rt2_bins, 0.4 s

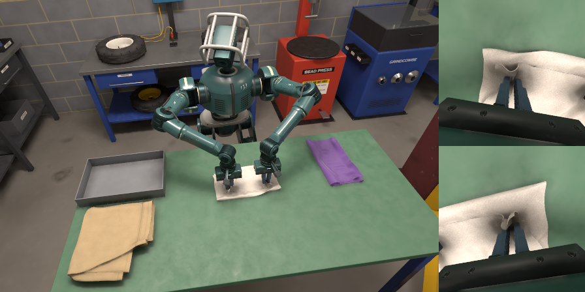R 495 -101 835, 1 2 -100, -7 -100 -2, 11. L 501 71 837, 1 0 -100, -7 -100 0, 10. Base. Camera 1258 -248 1823, -72 11 -69, 19 98 -5

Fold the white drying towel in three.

0 127 124 129 128 128 129 206 128 132 129 128 128 128 211 128 128 128
